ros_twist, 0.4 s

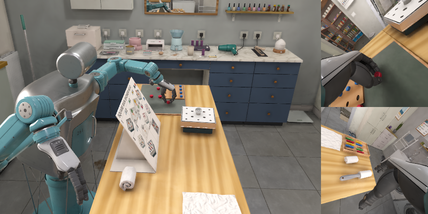R 465 -553 1072, 0 0 -100, 87 -50 0, 96, tips 15 -12 123, 21 106 124, 4 106 125. L 484 472 868, 1 0 -100, -94 -34 -1, 16, tips 15 -31 124, 24 -62 125, 6 -62 125. Base. Camera 836 -1047 1588, -23 87 -44, 97 26 1

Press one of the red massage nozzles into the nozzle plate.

right_twist: {linear: {x: 0.000, y: 0.000, z: 0.000}, angular: {x: 0.00, y: 0.00, z: 0.00}}
right_gripper: {position: 0.096}
right_thumb: {thumb_x: 0.000, thumb_y: 0.000, thumb_z: 0.000}
right_index: {index_x: 0.000, index_y: 0.000, index_z: 0.000}
right_middle: {middle_x: 0.000, middle_y: 0.000, middle_z: 0.000}
left_twist: {linear: {x: 0.052, y: -0.047, z: 0.129}, angular: {x: 0.00, y: 0.01, z: -0.04}}
left_gripper: {position: 0.001}
left_thumb: {thumb_x: 0.000, thumb_y: 0.000, thumb_z: 0.000}
left_index: {index_x: 0.000, index_y: 0.000, index_z: 0.000}
left_middle: {middle_x: 0.000, middle_y: 0.002, middle_z: -0.001}
cmd_vel: {linear: {x: 0.000, y: 0.000}, angular: {z: 0.000}}
